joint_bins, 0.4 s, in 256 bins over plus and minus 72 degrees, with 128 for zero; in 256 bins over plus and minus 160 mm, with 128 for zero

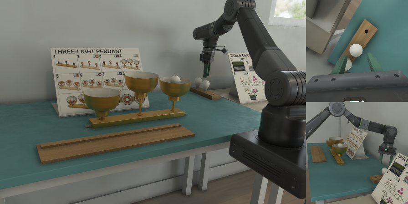R joints 11 61 41 0 78 -51, 729 -202 122, 0 0 -100, -64 77 0, 55. Torso joints 379. Base. Camera -500 825 416, 83 -47 -29, -47 -88 6

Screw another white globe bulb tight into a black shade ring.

128 129 127 128 129 127 128 128 128 128 128
